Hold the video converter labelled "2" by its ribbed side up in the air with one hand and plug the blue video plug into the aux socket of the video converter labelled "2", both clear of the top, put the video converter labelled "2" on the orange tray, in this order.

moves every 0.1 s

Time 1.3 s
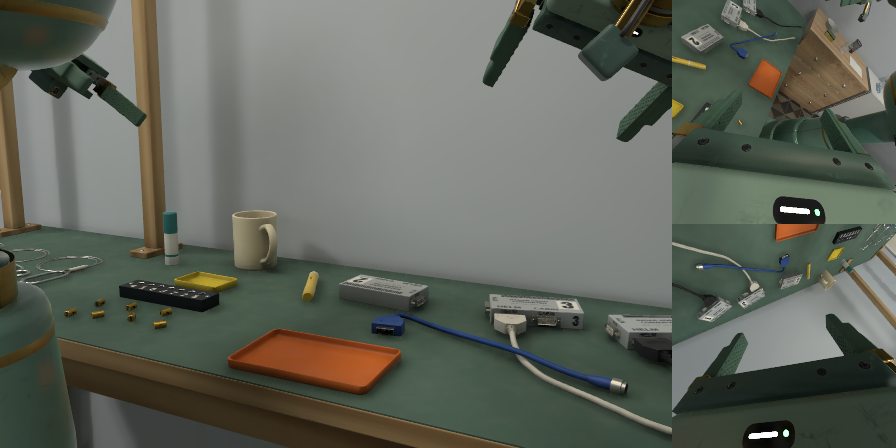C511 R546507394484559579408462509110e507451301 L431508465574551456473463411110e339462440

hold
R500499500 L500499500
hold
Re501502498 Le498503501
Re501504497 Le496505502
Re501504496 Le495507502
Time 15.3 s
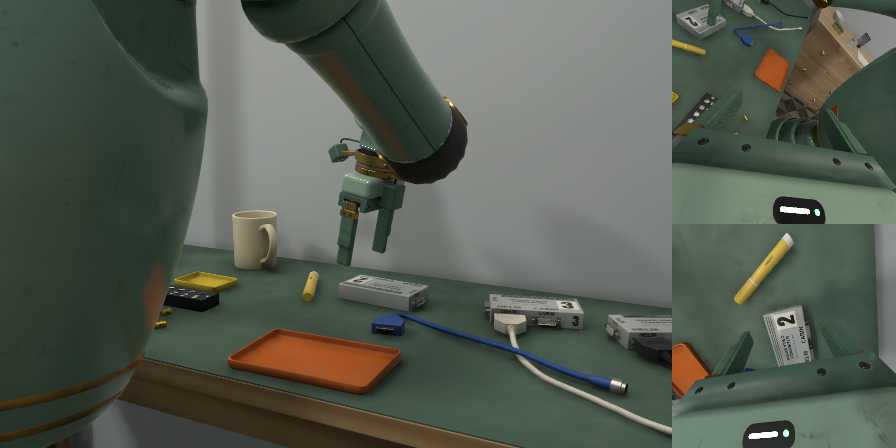C511 R509567501485598509556501583092e521516424 L431526465574551456473462411110e322500464

R499511501
hold
hold
hold
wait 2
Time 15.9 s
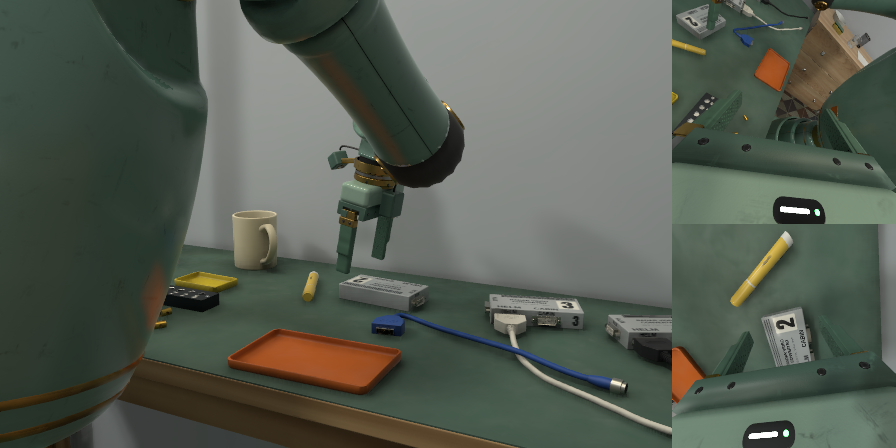C511 R509569501485598510556500583092e521517424 L431526465574551456473462411110e322500464

R500502500
R499504500
R499505500
R499505500
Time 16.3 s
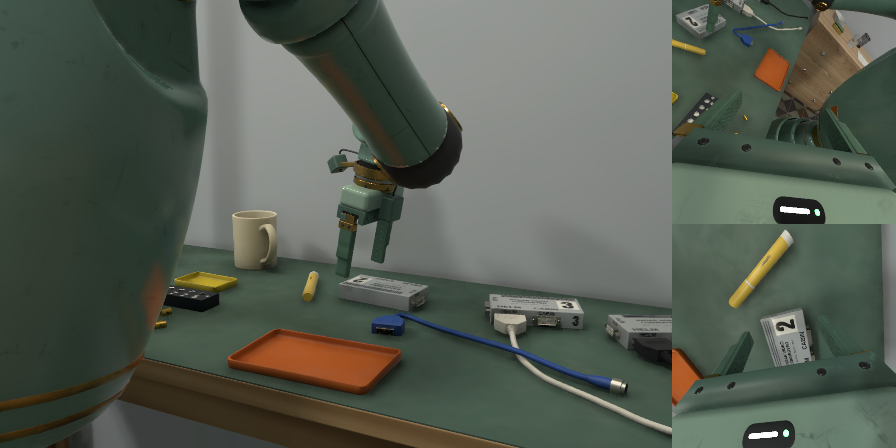C511 R509571502485598510556500583092e520517424 L431526465574551456473462411110e322500464

R499505500
R498505500
R498505500
R499505500
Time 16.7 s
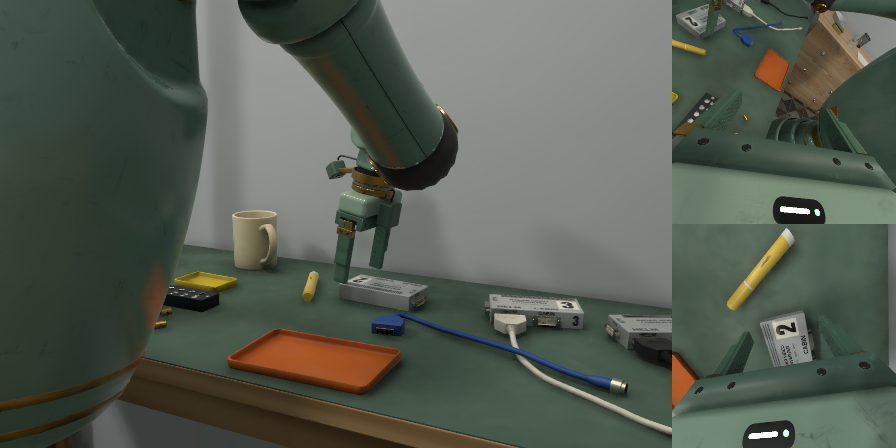C511 R508574502485598510556500583092e519518424 L431526465574551456473462411110e322500464

R499505500
R499505500
R499505500
R499505500
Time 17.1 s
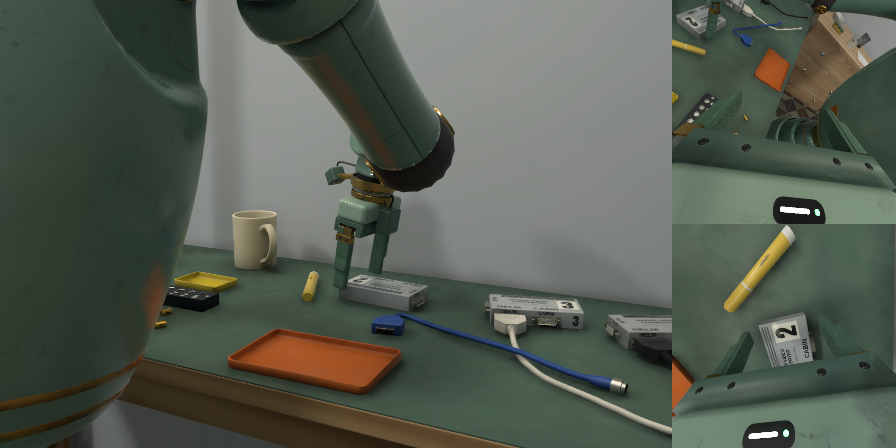C511 R508576502485598510556500583092e518518424 L431526465574551456473462411110e322500464

R499505501
R499505501
R499505500
R499505500
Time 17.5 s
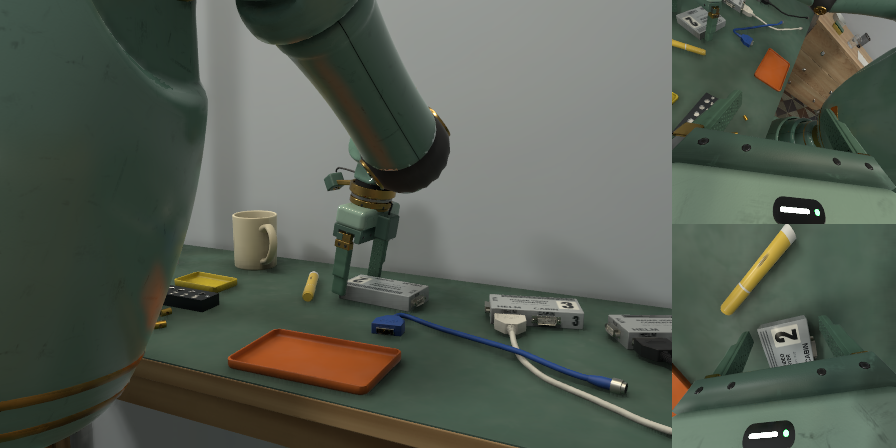C511 R507578502485598510556500583092e517519425 L431526465574551456473462411110e322500464

R499505500
R499504500
R499504500500499500500
R499504500
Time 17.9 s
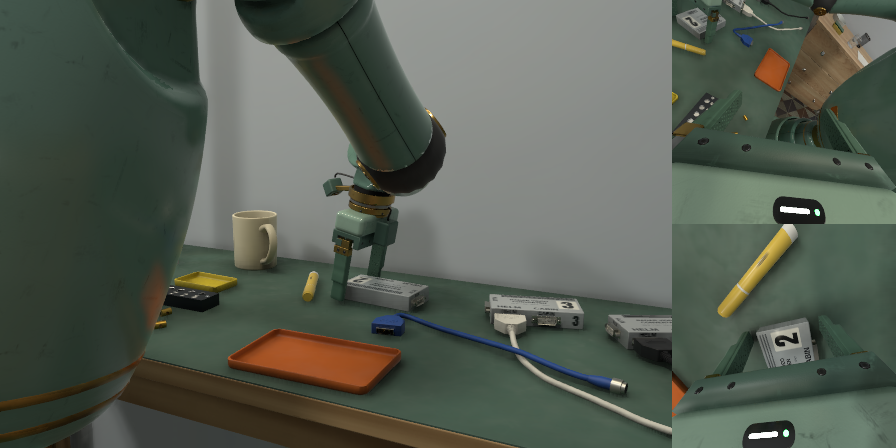C511 R507580502485598510556501583092e516519425 L431526465574551456473462411110e322500464

hold
hold
hold
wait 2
R500499500500500500460
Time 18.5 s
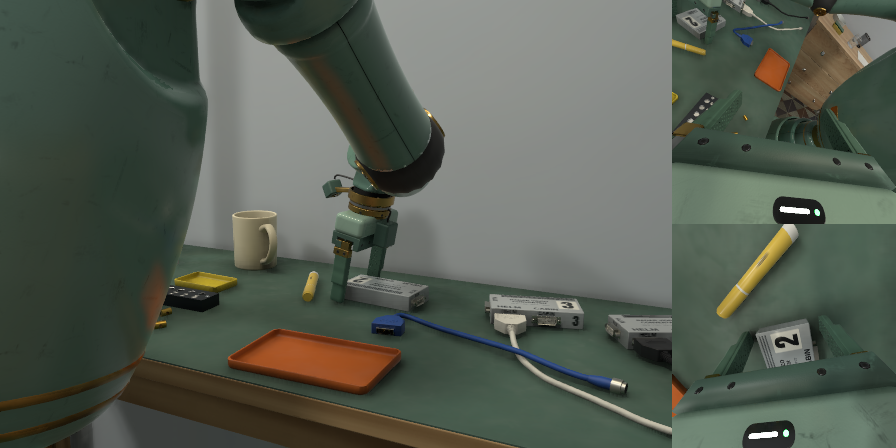C511 R507581502485598510555500583092e516519425 L431526465574551456473462411110e322500464

R500499500500500500460
R500499500500500500460
R500500500501500500490
R500496500501500500490 L501499500502500499460
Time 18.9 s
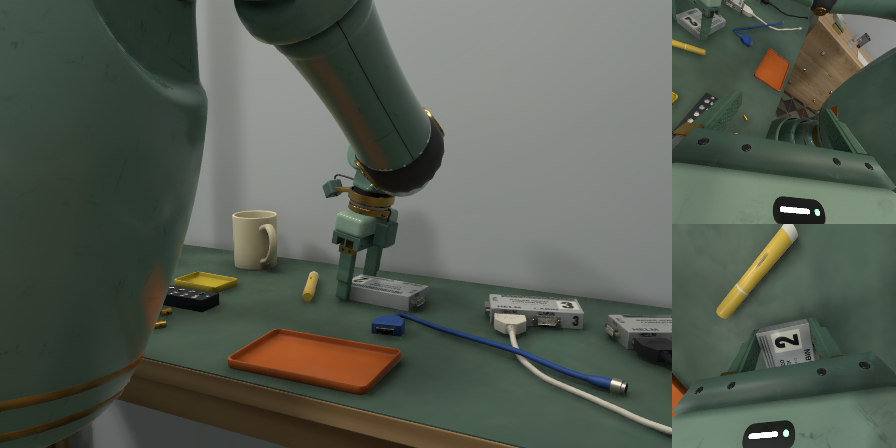C511 R507581502485598510555501583064e516519425 L431526465574551456473462411110e322500464

R500491499500500500490 L504497501505500498460
R500482499 L508496503510499496460
R499473500 L512494504516498493476
R497467500500501500500 L516492506521497491500
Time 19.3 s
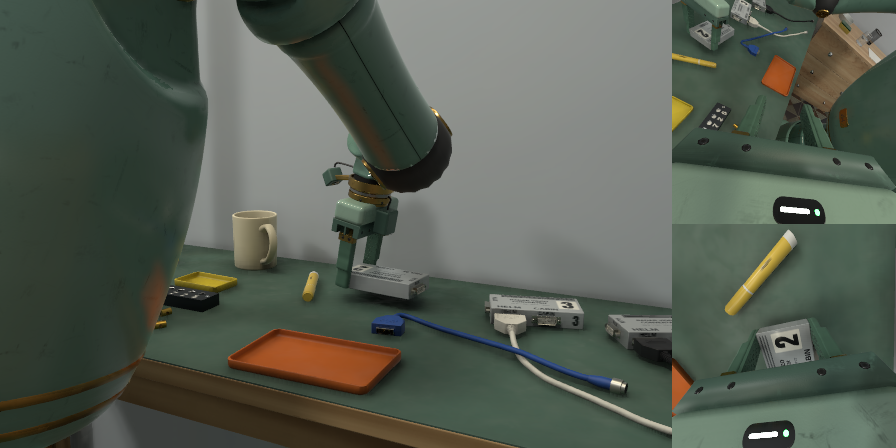C511 R507576502485598510556500583064e518518424 L433525467577552462473473408048e322501464

R494464501500501501500 L519489508526497490500
R490463502499502502500 L522488509529497490500
R485461503499503503500 L522487510530496491500
R481461504499504504500 L522488510530496493500
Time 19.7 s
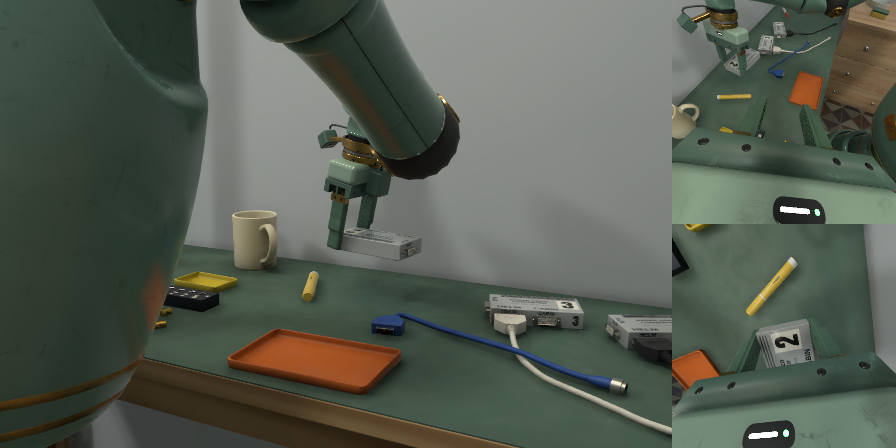C511 R503560503483598511558502581064e520515426 L442521471586550488476518404047e324503465

R480461504499504504500 L521488509530496494500
R480460504499504504500 L522488510531495496500e522524502
R479460504500504504500 L523488513531494497500e530535499
R479460503500504504500 L524488515531494499500e539544494
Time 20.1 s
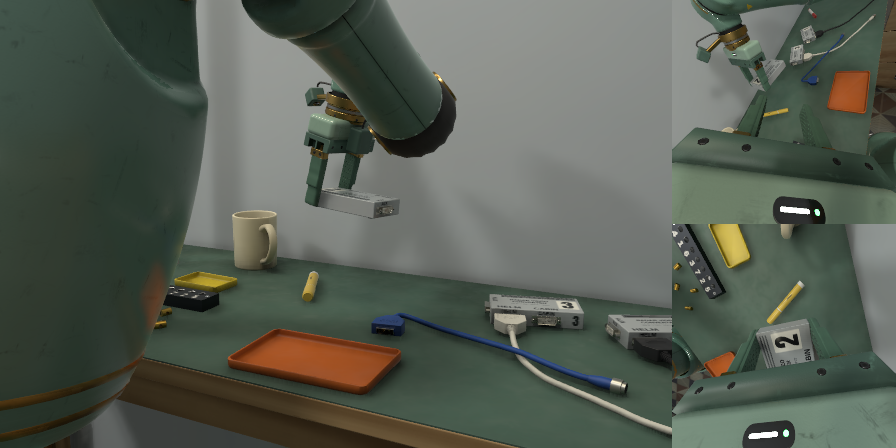C511 R495544505478597512563505578064e519509430 L452516475589544514484558420047e333512466

R479461503499504505500 L524489515531493501500e546548488
R479460504499503505500 L522488513531492503500e551547482
R480461504499503504500 L520488509530491504500e554544477
R480462504499504504500 L517486506529491506500e554540472
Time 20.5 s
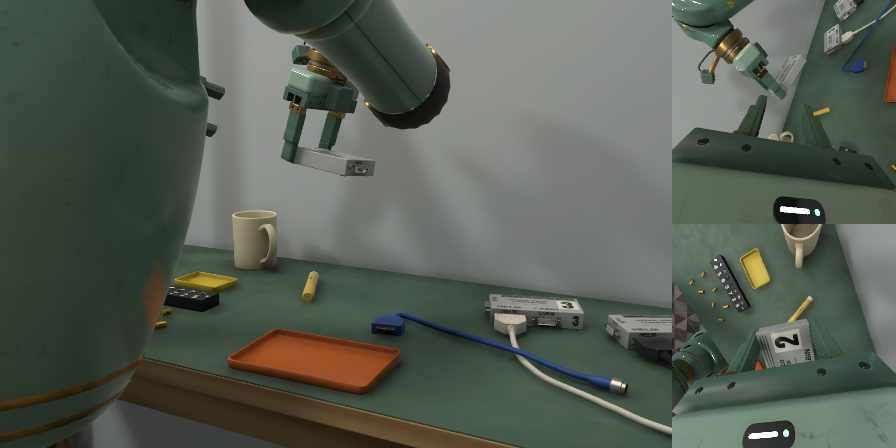C511 R486528507472595512566510574064e518502435 L461511480585534539488586451047e353531460

R482464503499504504500 L515486505529491508500e552533470
R483466503499503503500 L514486505527490508500e542519479
R484468503499503503500 L515489506525491508500e532507493
R485471503499503503500 L516491509521492507500e525499502
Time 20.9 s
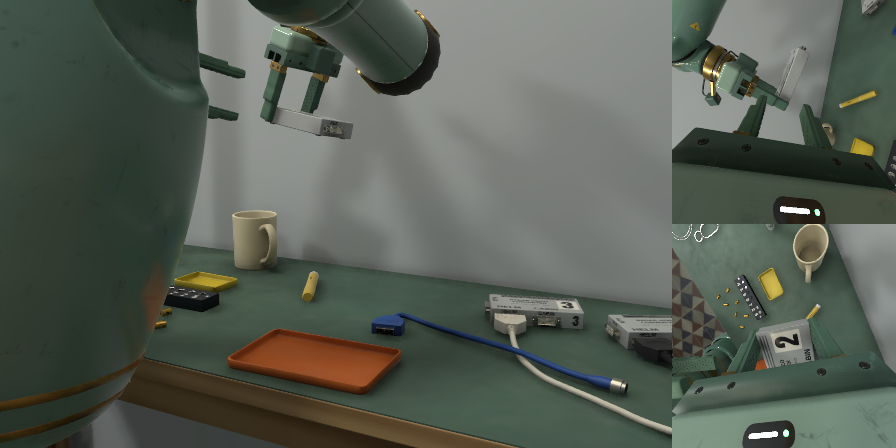C511 R479514508468594512570515570064e516493439 L468505483576523560482597485047e370539452

R487475502500503503500 L518495512516494506500e521496506
R490480501 L518497513510496504500e516494507
R493486501500501501500 L514500512e510495506
R496492501 L509501508e505496504
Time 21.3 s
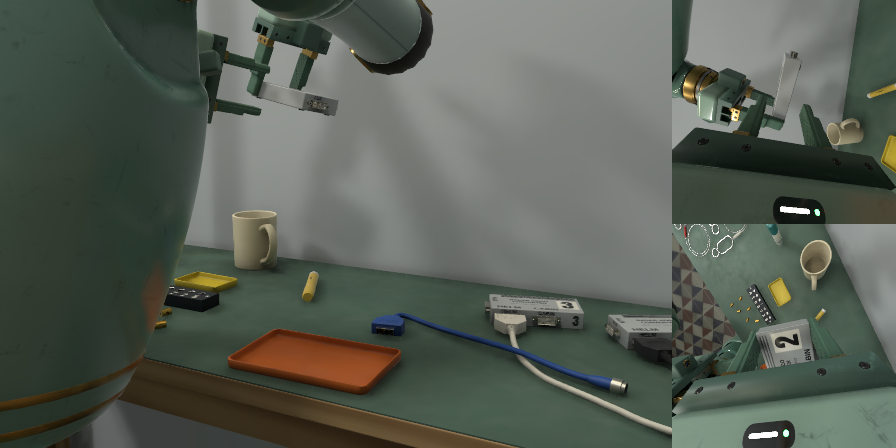C511 R475506509466593513571517568064e514488441 L475504488571517568477597500047e377537455

R498496500 Le501499502
hold
hold
hold
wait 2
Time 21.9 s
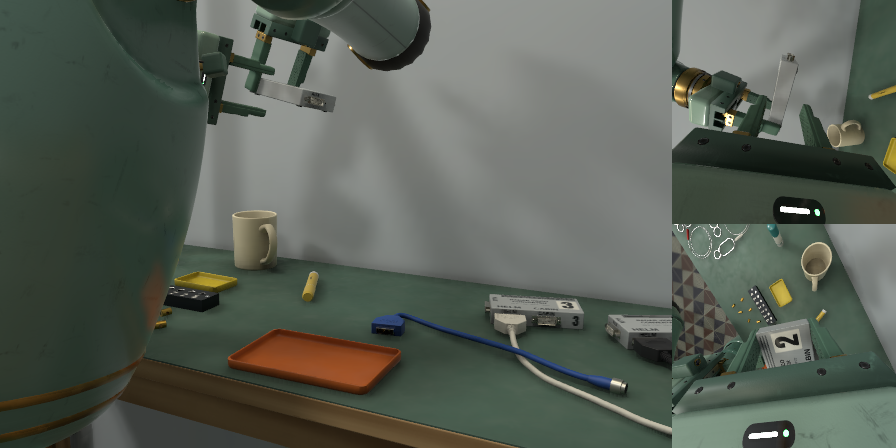C511 R474505509465593513571517568064e514487441 L476504489571517568477597499047e377537455

hold
L500499499
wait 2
L508499502
L516499506501501501500
L520500511
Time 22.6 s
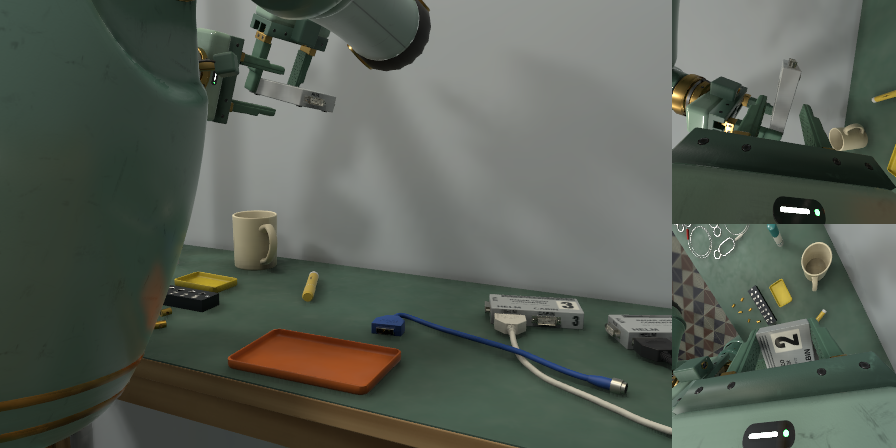C511 R474505509465593513571517568064e514487441 L479504490571517568476597500047e380536456

L519502515e511491509
L516502514e509492508
L512503511e507494506
L506502506e503497503
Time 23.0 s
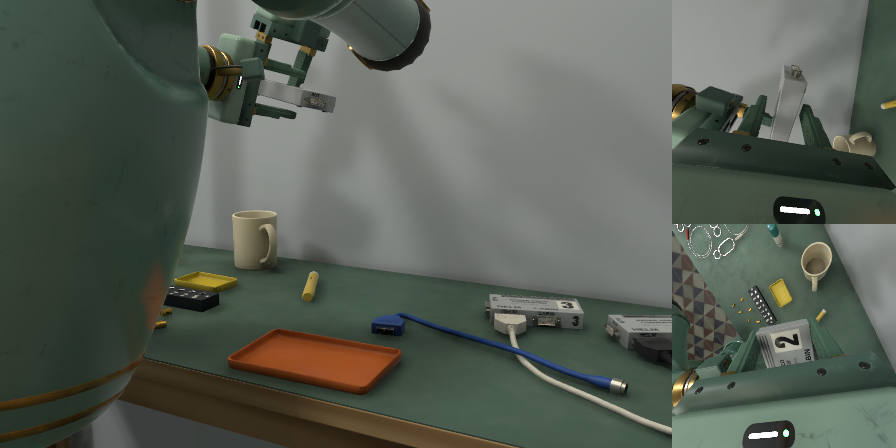C511 R474505509465593513571517568064e514487441 L486505496571517568476597501047e384533459

Le501499502
hold
L500499499500500500460
L500499499500500500460
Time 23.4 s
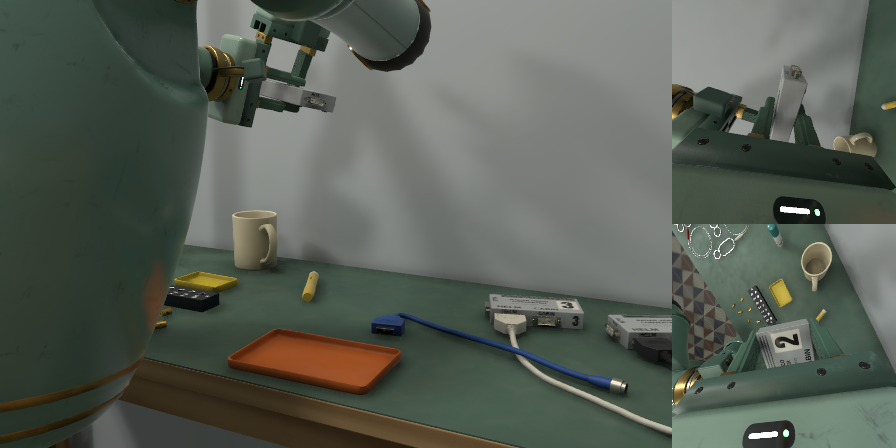C511 R474505509465593513571517568065e514487441 L487506497571518568476597500023e384533460

L500499499500500500473
hold
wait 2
R500500499500500499520
hold
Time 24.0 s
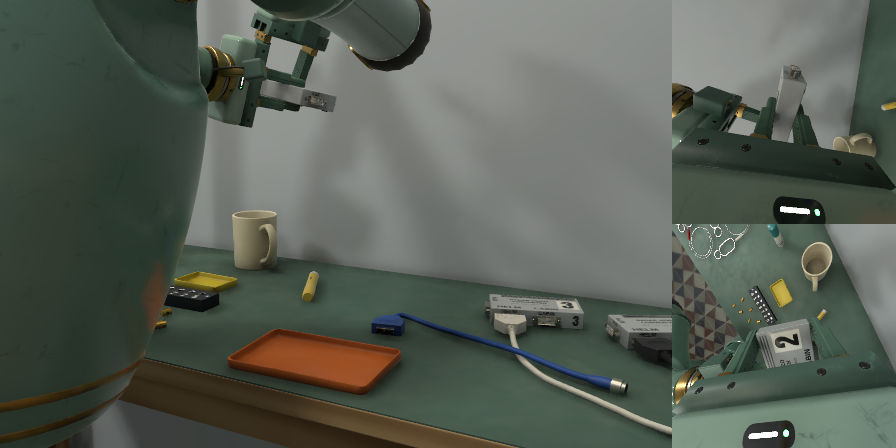C511 R475505509465593513571517568069e514487441 L487506497571517568476597500023e384533460

hold
R500499500500500500500
R502494499
R505484497
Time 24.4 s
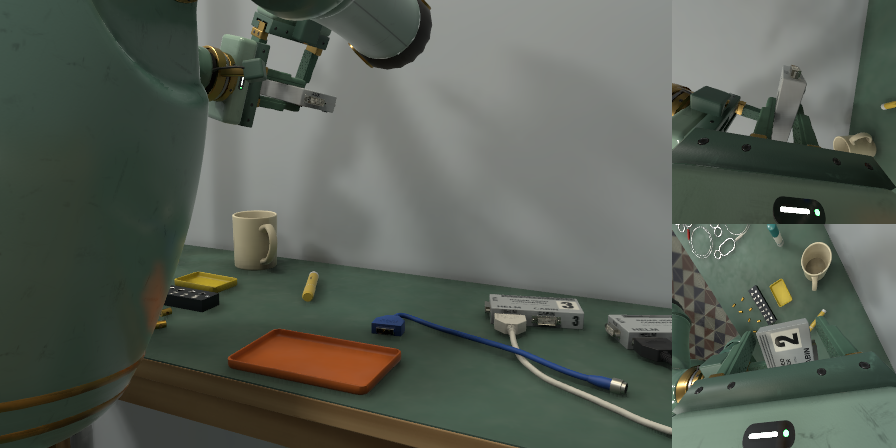C511 R475505509465593513571517568084e514487441 L487506497571518568476597500023e385533460

R513475493500498499500
R523470488501495498500
R534475481502489497500
R544486473504483496500
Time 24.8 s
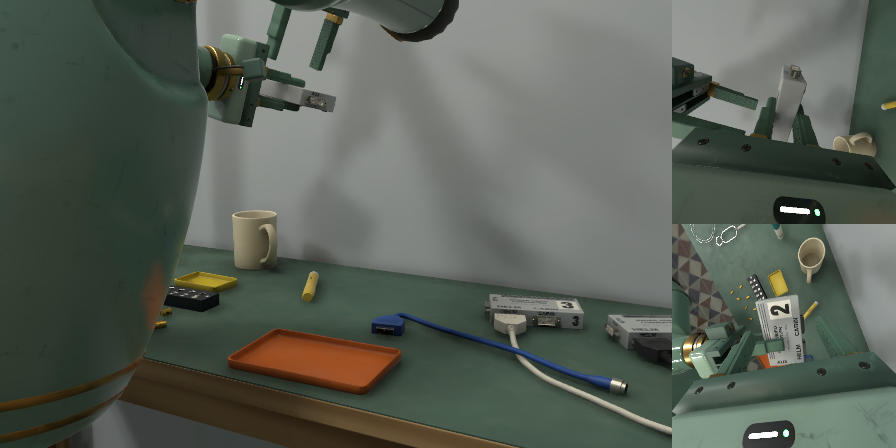C511 R486493504467594512564513576084e521479439 L487506497571518568476597500023e385533460

R550496468505478494500e544494473
R552500466505475493500e545491468
R551503465505473493500e542489466
R549508465504472493500e539492462
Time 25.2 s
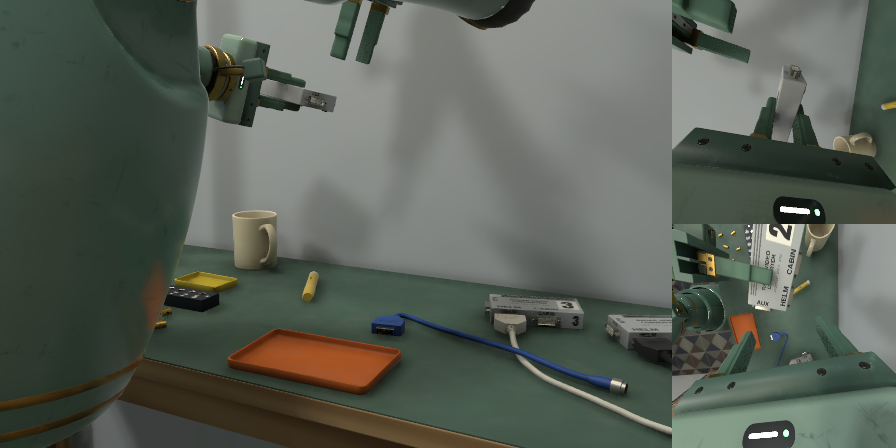C511 R504493492472596510538502592084e539477427 L487506497571518568476597500023e384532460

R545515465504470493500e533499464
R539520467504469493500e527505466
R532526470504468493474e522510468
R526531472503468494500e517514472
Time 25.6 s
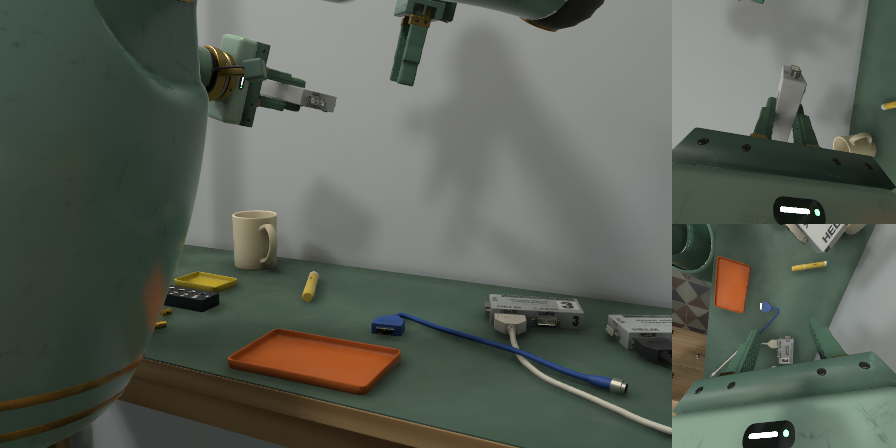C511 R522503477479598505490493599058e551478412 L487506497571518568476597500023e384532460

R521535474502468494500e512522476
R516538476502469494500
R509543478502469494500e505527480
R502548480502468495500
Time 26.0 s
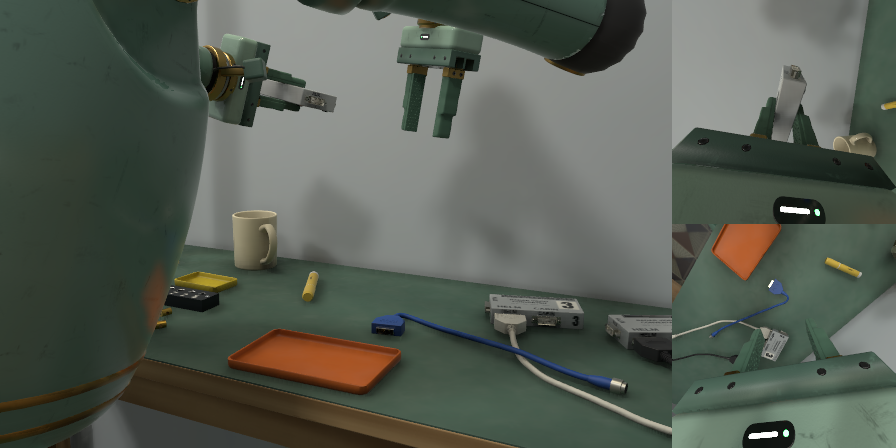C511 R528517469486599501452492587058e554489403 L487506497571518568476597500023e385533460

R495552483501469495500
R489555487500471495500
R484555491500472496500
R481555492500474497500
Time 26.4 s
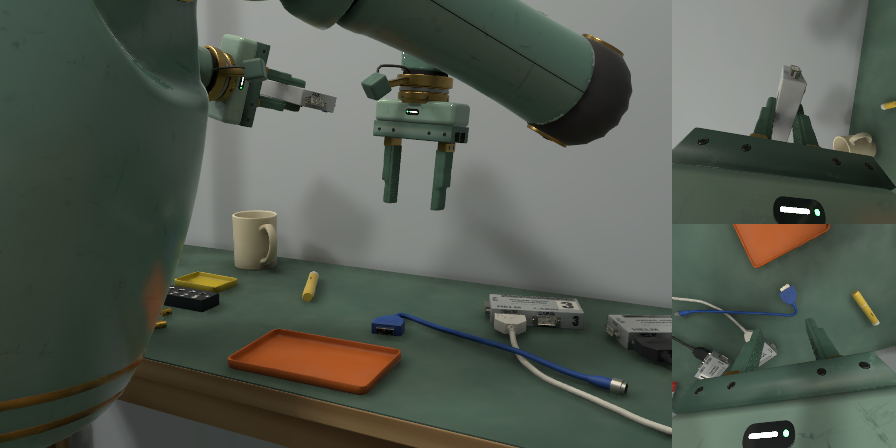C511 R523543463493600497417496555058e551504399 L487506497571518568476597500023e384532460

R480554493500477497500e478543495
R482552494500480497500e475542494
R487549496500486498500
R492546497500492498500
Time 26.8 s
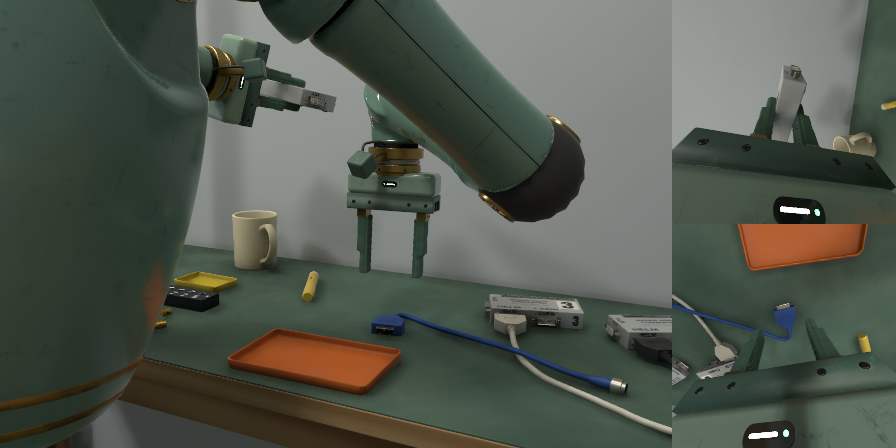C511 R517564461497600495405499533058e541521396 L487506497571518568476597500023e385533460

R496537497501497499500
R498526498
R500514499
R500506500
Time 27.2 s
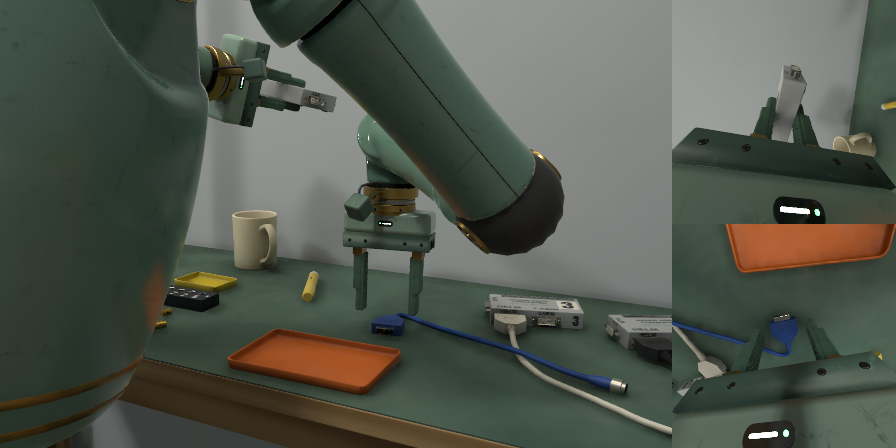C511 R516574460498600495405499531058e536527393 L487506497571518568476597500023e385533460

hold
R500499500500500500500
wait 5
R499499499
hold
hold
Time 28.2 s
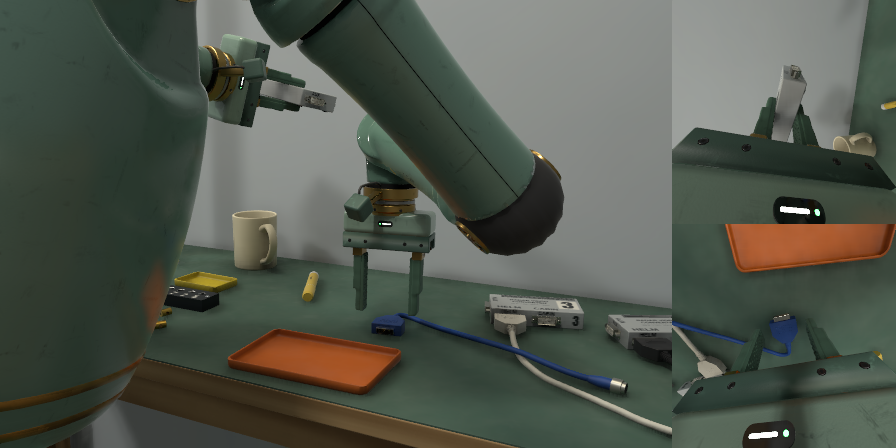C511 R516574460498600495405500531058e536527393 L487506497571518568476597500023e385533460

hold
R500500500
R500503500
R500505500
R499505499500501500500
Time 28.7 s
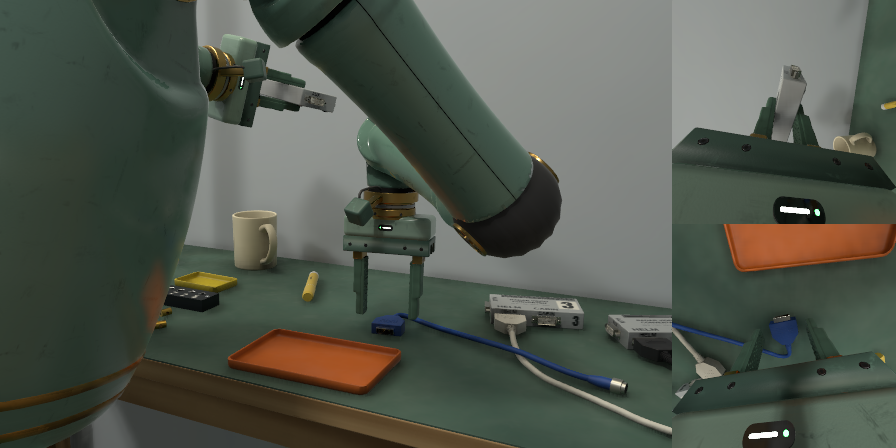C511 R516576460498600495405500531058e536528393 L487506497571518568476597500023e385533460

R499505499
R499506500
R500506500
R500505500
